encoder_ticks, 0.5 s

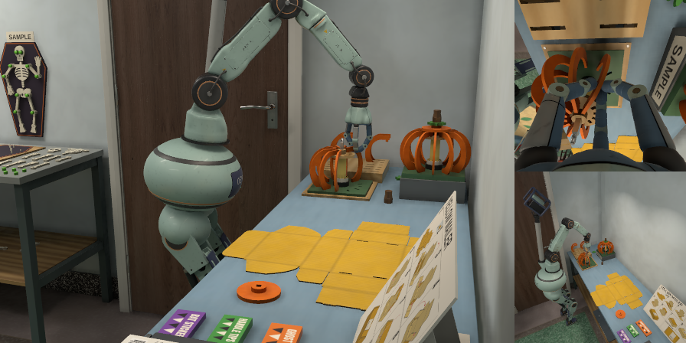R joints -12 29 103 1 42 52, 462 114 914, -3 3 -100, 76 -65 -4, 6, tips 0 -14 146, 7 6 144, -7 6 144. Torso joints 277. Base. Camera 447 -1857 1307, -16 96 -24, 99 17 -1
1908,2373,3220,2055,2527,2643,6,0,-14,146,7,6,144,-7,6,144,277,0,0,2048

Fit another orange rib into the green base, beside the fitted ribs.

1896,2338,3208,2051,2575,2610,18,0,-18,146,15,9,146,-14,9,146,277,0,0,2048
